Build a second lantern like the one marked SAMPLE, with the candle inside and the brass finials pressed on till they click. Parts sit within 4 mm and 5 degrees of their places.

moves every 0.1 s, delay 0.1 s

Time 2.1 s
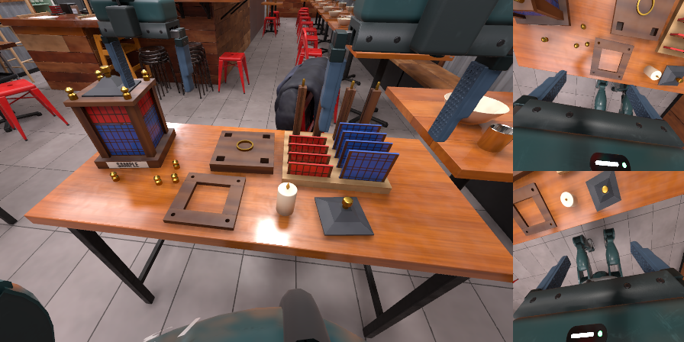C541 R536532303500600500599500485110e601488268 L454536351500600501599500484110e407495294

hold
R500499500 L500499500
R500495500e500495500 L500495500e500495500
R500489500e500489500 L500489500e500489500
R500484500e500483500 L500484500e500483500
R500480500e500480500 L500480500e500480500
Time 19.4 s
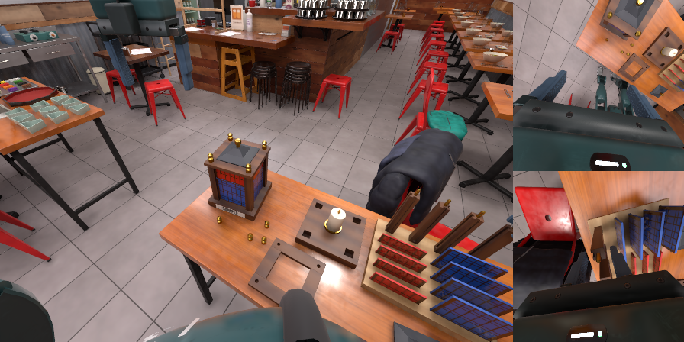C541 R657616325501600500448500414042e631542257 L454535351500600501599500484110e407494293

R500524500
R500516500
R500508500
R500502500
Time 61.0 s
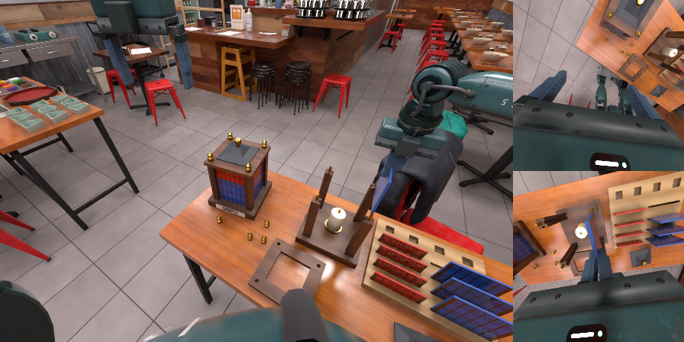C541 R579589344501600501589499453005e615528279 L454535351500600501599500485110e407494293

R500512500
R500506500
hold
hold
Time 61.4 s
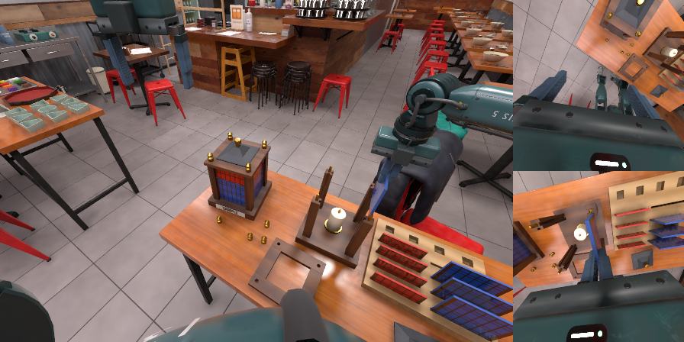C541 R579592344501600501588499453005e616530279 L454535351500600501599500485110e407494293

R500514500
R500529501
R501543501
R501550501e496519506
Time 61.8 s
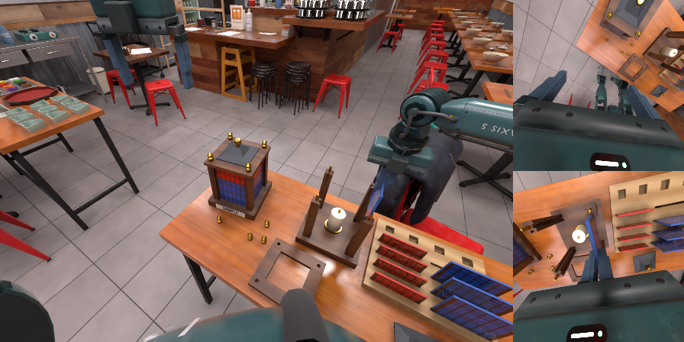C541 R579603344501600501588500453005e615535280 L454535351500600501599500485110e407494293

R500552500e495519506
R500550500
R500544500
R500535501
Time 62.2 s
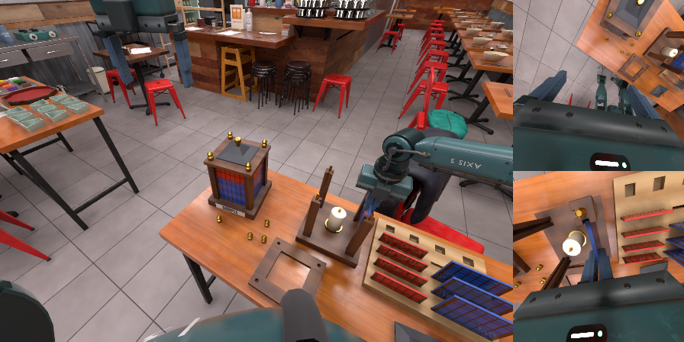C541 R579624344501600500589500454005e613543282 L454534351500600501599500484110e408494293

R500525500
R501517500500500499513
R501508501
R500503500500500500500
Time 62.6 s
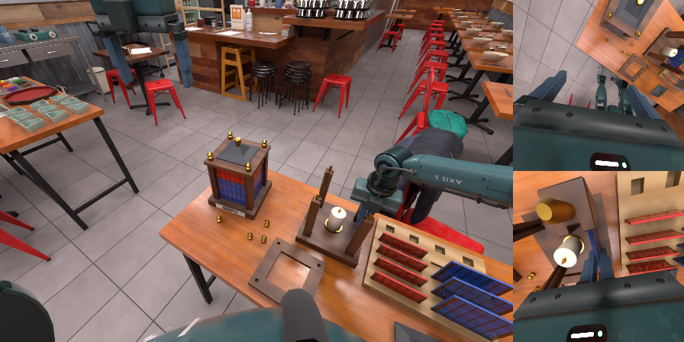C541 R579632344501600500589499454016e611547283 L454534351500600501599500484110e408494293

hold
hold
hold
hold
R500486500
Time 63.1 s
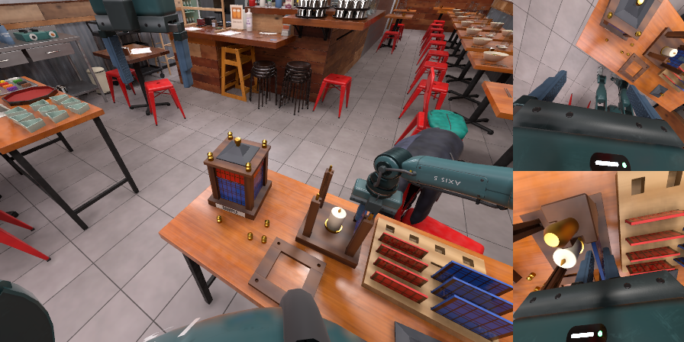C541 R579632344501600500589499454018e611547283 L454534351500600501599500484110e408494293

R500472500
R500462500
R500458500
R500457500
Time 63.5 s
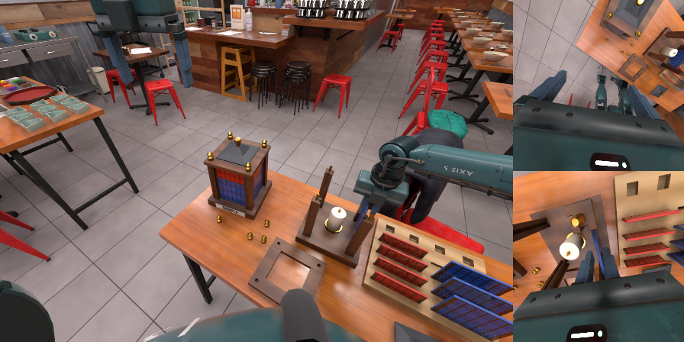C541 R579619344501600501589499454018e614540281 L454534351500600501599500485110e408494293

R500462499
R500470500
R500479500
R499489500
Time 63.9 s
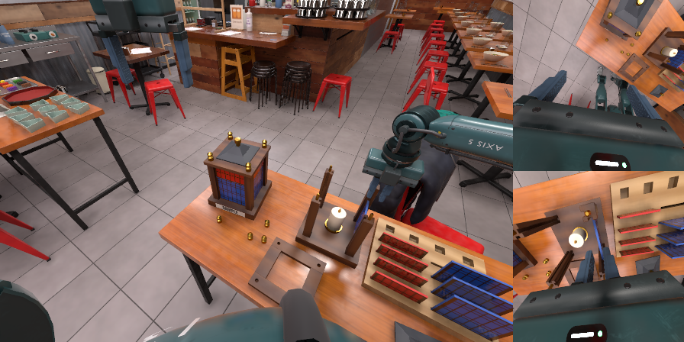C541 R579604344501600501589499453018e615535280 L454534351500600501599500485110e408494293

hold
R500500500
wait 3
B501501497
B504506490
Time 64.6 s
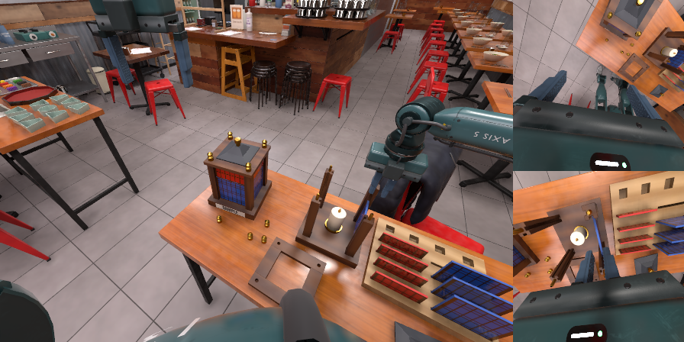C541 R579602344501600500589499454018e615534280 L454534351500600501599500485110e408494294

B508513480
B513519470
B518524462
B521528454
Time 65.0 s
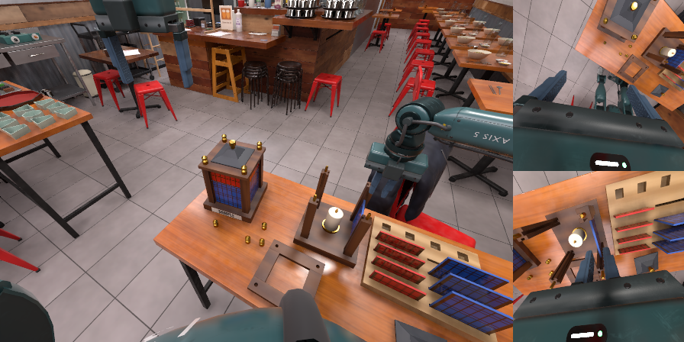C541 R579602344501600501589499454018e615534280 L454534351500600501599500485110e408494297

B523531449
B524533447
B524533447
B523532449
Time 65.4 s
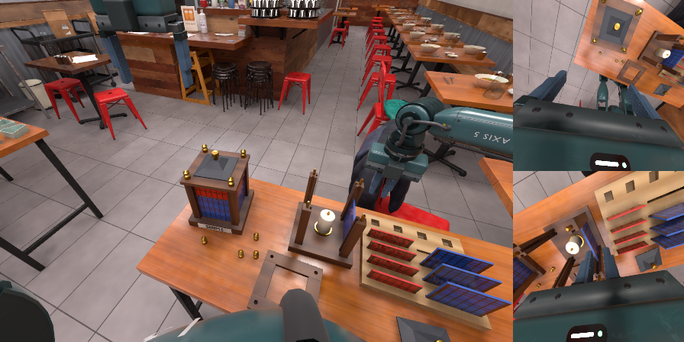C541 R579602344501600500589499454018e615534279 L454534351500600501599500484110e408494297

B521529452
B518525458
B515520466
B511515476
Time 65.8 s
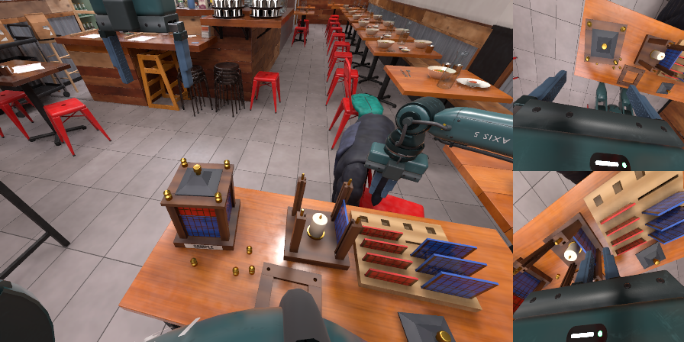C541 R579603344501600500589499454018e615534279 L454534351500600500599500484110e408494295

B506509487
hold
hold
hold
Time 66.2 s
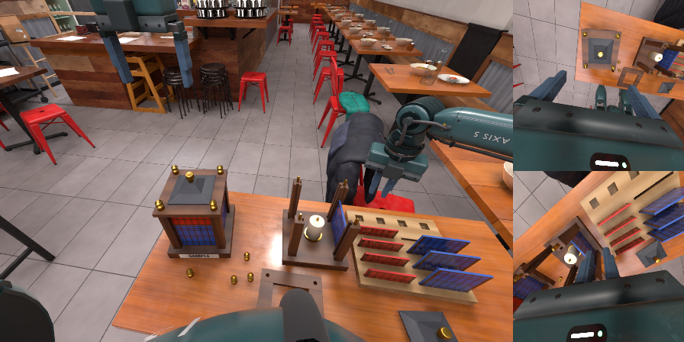C541 R579602344501600500589499454018e615534280 L454534351500600501599500484110e408494293

hold
hold
hold
hold
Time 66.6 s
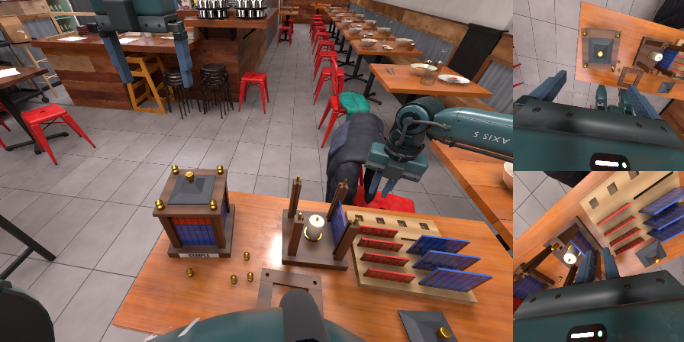C541 R579602344501600500589499454018e615534280 L454534351500600501599500485110e408494293

R507503494500505500500
R515507488500511500500
R521510483500515500500
R523510481500517500504
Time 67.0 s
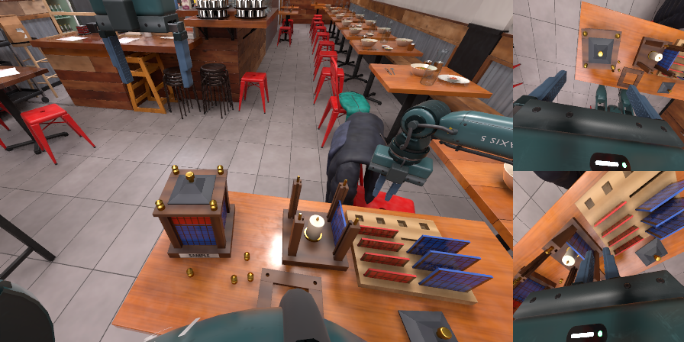C541 R583604341501600500583499444018e619535275 L454534351500600501599500485110e408494293

R524511480500518500500
R525511480500518500500
R525511480500518501500
R524511480500518501500
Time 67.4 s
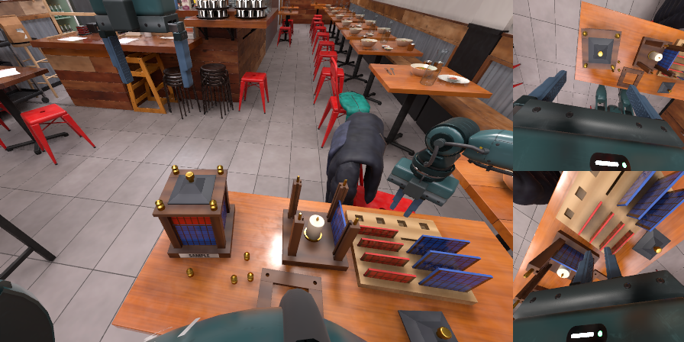C541 R594609332501600500565499424022e626537265 L454534351500600501599500485110e408494293

R524511480500517500500
R524511481500517500500
R524511481500518500500
R525511480500518500500
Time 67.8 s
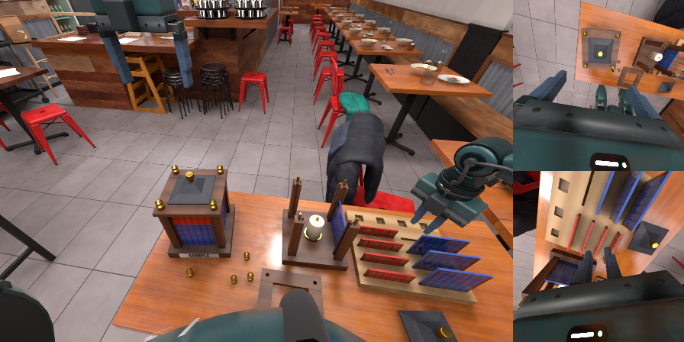C541 R604614324500600500543500410022e631539255 L454534351500600501599500485110e408494293

R524511480500518500500
R524511480500517500500
R524511480500517500500
R524511480500518500500
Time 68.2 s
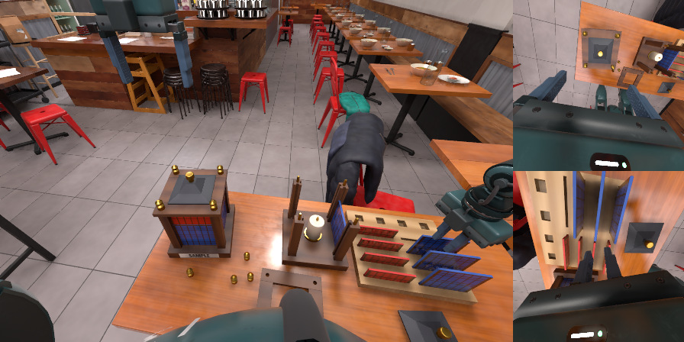C541 R615619315500600500517500401022e635540245 L454534351500600501599500485110e408494293

R523512482500517500500
R521512483500515500500
R517511486500512500500
R512508490500509500500
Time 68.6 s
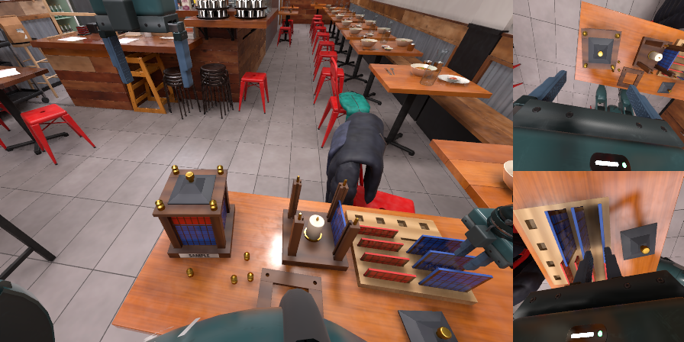C541 R625624308500600500493500400022e636542238 L454534351500600501599500485110e408494293

R506504495
R501501499500501500500
hold
hold
R499510501e500498506
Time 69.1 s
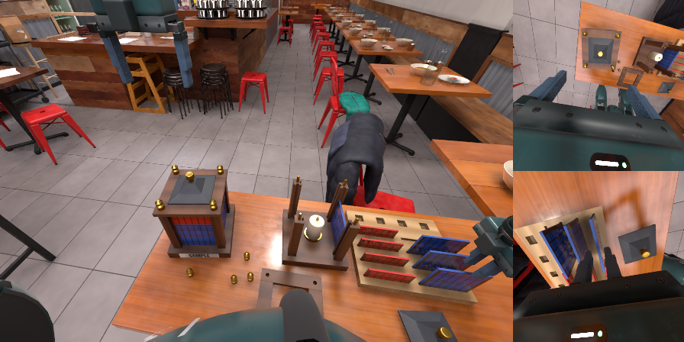C541 R627625306500600500487500401022e636542237 L454534351500600501599500485110e408494293

R498519501
R498521502
R499520500
R500515500
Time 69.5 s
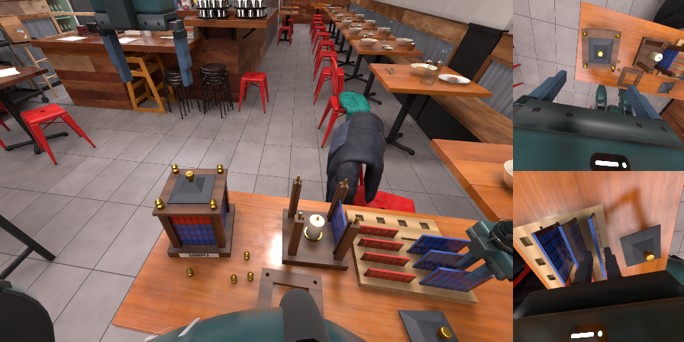C541 R626632306500600500487500401022e636542241 L454534351500600501599500484110e408494293

R501510500
R500505500
hold
hold
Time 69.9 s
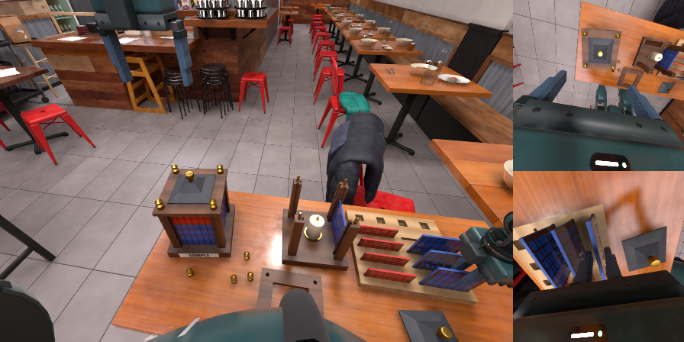C541 R626636306500600500487500401022e636543242 L454534351500600501599500484110e408494293

R500500500500500500478
hold
hold
hold
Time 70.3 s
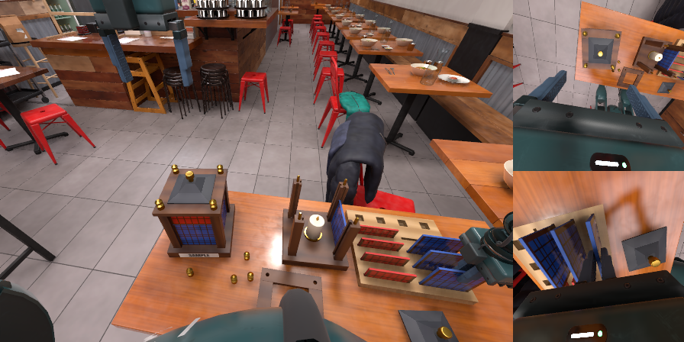C541 R626636306500600500487500401006e636543242 L454534351500600501599500484110e408494293

hold
hold
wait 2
R500484500
R499467500
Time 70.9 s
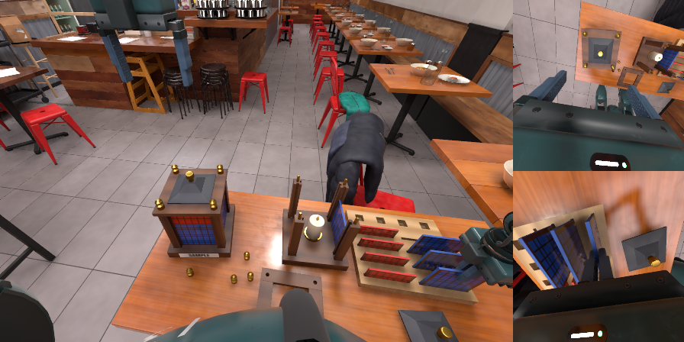C541 R626634306500600500487500401005e636543241 L454534351500600501599500485110e408494293

R493457502
R486455503
R476459507
R466464510
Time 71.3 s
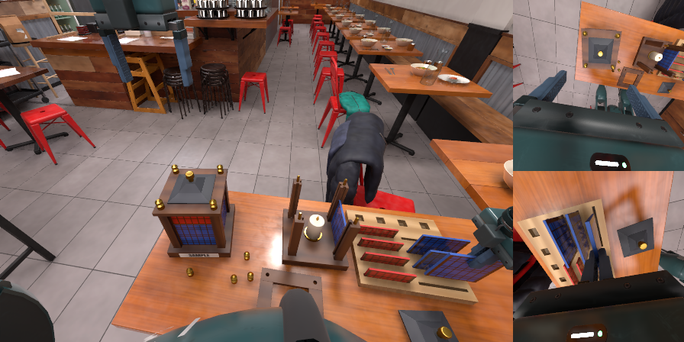C541 R620615308500600500487500401005e636539237 L454534351500600501599500485110e408494293

R461467511
R460467511500499500500
R459467511e495486521
R459467511e493486525
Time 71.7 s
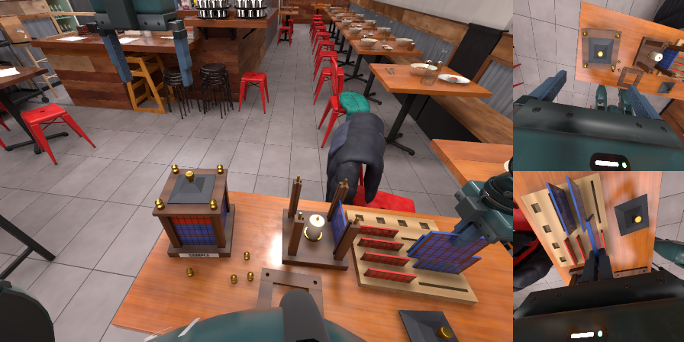C541 R603601312501600501488501401005e635535245 L454534351500600501599500484110e408494293

R459467511499499500500e492488526
R460467511e490487527
R460466511500499501500e487483528
R459467511
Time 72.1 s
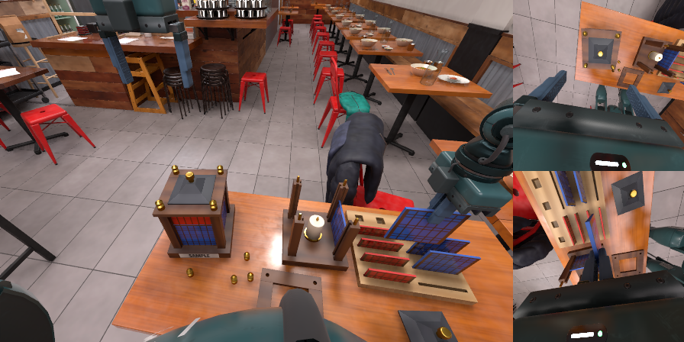C541 R585586317501600500489500401005e630529257 L454534351500600501599500485110e408494293

R457474512500499500500
R455482513
R453487514500499500500
R451491514
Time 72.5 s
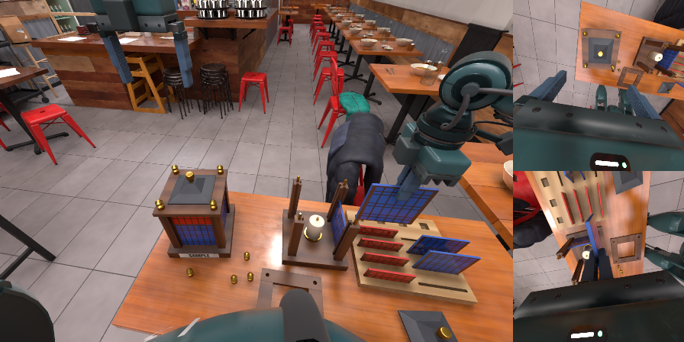C541 R566577322501600500490500401005e621523271 L454534351500600501599500485110e408494293

R453499513
R458506512500499501500e472496528
R467508510
R476507507
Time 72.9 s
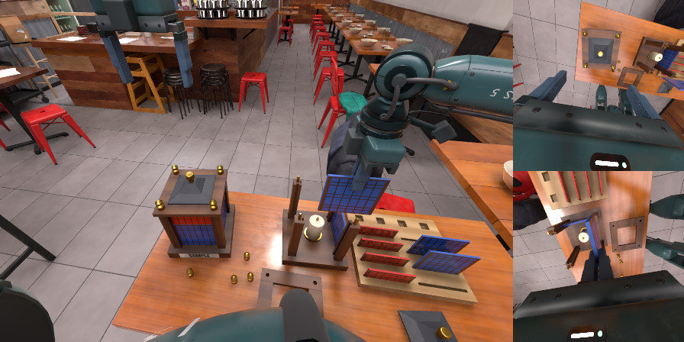C541 R548578327500600499491499400005e609522283 L454534351500600501599500484110e408494293

R487505503
hold
hold
hold
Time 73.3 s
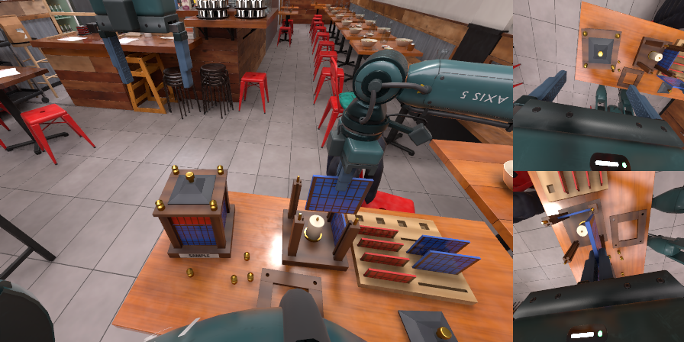C541 R544580328500600500491500400005e606522285 L454534351500600501599500484110e408494293

hold
R500509500
R500519500
R500522500
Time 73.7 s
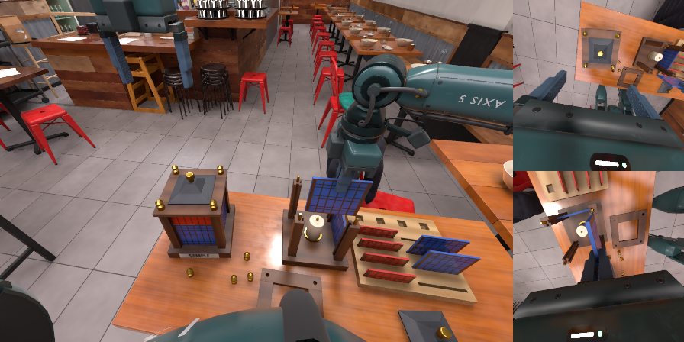C541 R544584328500600499491499400005e606524286 L454534351500600501599500484110e408494293

R500519500
R500515500
R500511500
R500506500
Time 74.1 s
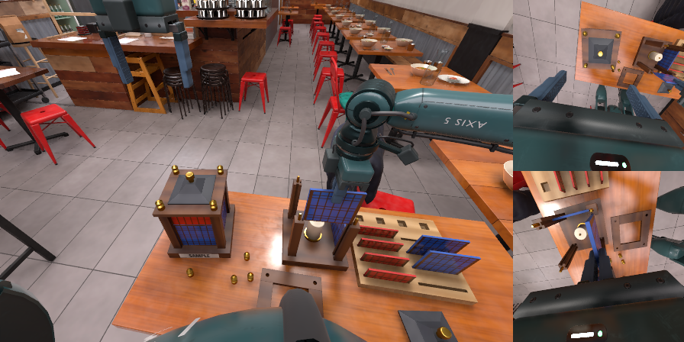C541 R544591328500600499491499400005e607527286 L454534351500600501599500485110e408494293

R500502500
hold
hold
R500514500
R500529500
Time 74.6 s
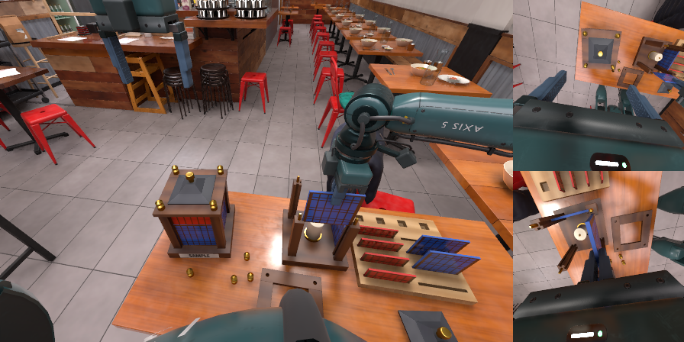C541 R544592328500600500491500400005e606529287 L454534351500600501599500485110e408494293

R500543501
R500550501
R500552500e495522505
R501550500501500499500
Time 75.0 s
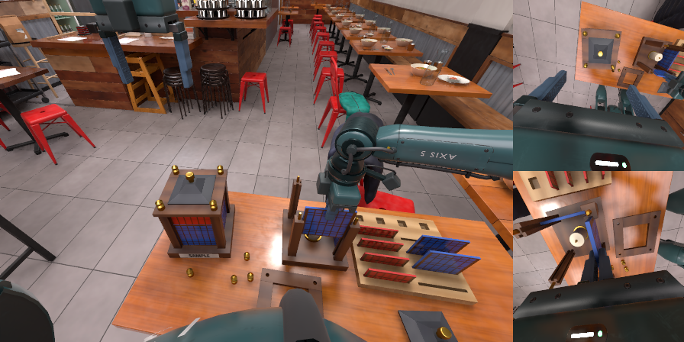C541 R544611327500600499491499400005e605538289 L454534351500600501599500485110e408494293

R501544501
R500536501
R500525501
R500517501500500500513
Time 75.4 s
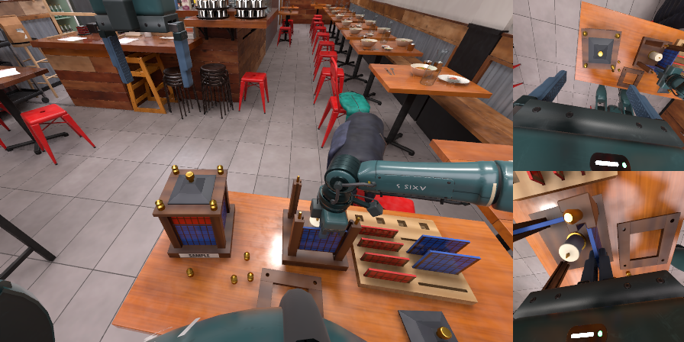C541 R544629327501600499491499400005e602546290 L454534351500600501599500484110e408494293

R501508501
hold
hold
hold
